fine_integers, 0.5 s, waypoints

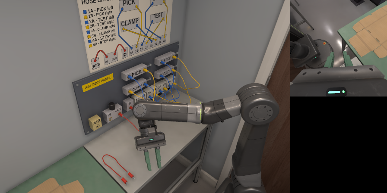R 340 288 157, -52 29 -80, 49 87 0, 29. Base. Camera 33 640 804, 58 -58 -57, -70 -71 0
34029,28809,15692,-6369,-24337,-2042,2853,0,0,0

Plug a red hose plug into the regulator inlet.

40223,35633,10627,-2330,-24995,-701,2853,15,-2,2
